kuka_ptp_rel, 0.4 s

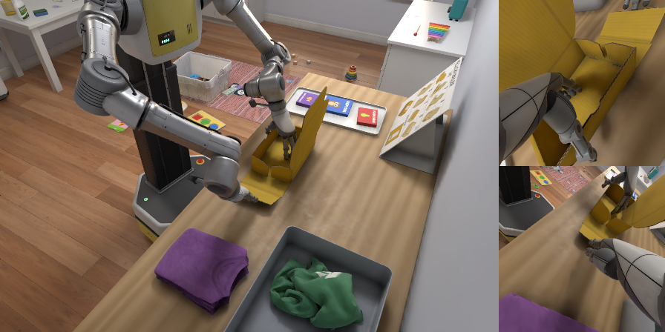R joints 75 52 -98 78 120 -52 -78, 653 -298 809, 5 -25 -97, -21 94 -26, 34, tips 30 105 101, 29 152 109, 4 159 118, -19 154 109. L joints 30 30 -55 113 21 -87 56, 537 85 788, -21 4 -98, -96 19 21, 104, tips 8 19 128, 25 -115 133, 6 -115 131, -12 -113 131. Torso joints 749. Base. Camera 1130 -756 1633, -48 55 -68, 75 66 0

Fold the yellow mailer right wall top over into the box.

R: PTP_REL {A1 -0.11, A2 -0.02, A3 0.15, A4 -0.21, A5 0.08, A6 0.01, A7 -0.07}
R: GRIP(41.1)
R: SET_middle({middle_x -0.1, middle_y 3.7, middle_z -6.4})
L: PTP_REL {A1 0.05, A2 -0.08, A3 -0.04, A4 -0.04, A5 -0.03, A6 -0.07, A7 0.03}
